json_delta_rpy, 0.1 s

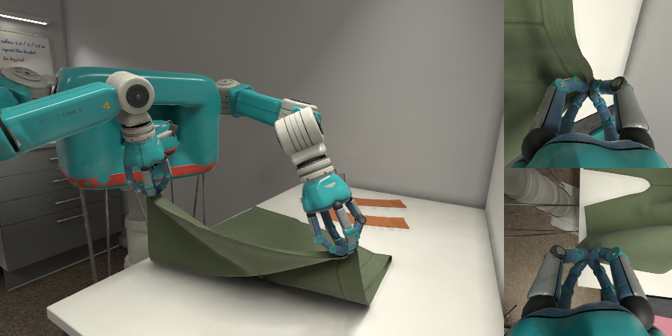R 297 -84 983, -20 23 -95, 88 -39 -28, 3, tips 0 -9 120, 8 0 120, 0 7 119, -11 0 119. L 654 111 935, 44 13 -89, 39 86 32, 6, tips 0 11 120, 8 0 118, 0 -9 119, -8 0 119. Base. Camera 937 -322 1177, -76 61 -21, 62 78 2

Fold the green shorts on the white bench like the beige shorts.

{"right": {"position": {"x": -3.9, "y": 10.6, "z": 8.1}, "rotation": {"roll": 1.6, "pitch": 1.2, "yaw": 0.5}, "grip": 0.00}, "left": {"position": {"x": -2.4, "y": 6.3, "z": 3.6}, "rotation": {"roll": 0.1, "pitch": -0.6, "yaw": 0.0}, "grip": 0.00}}
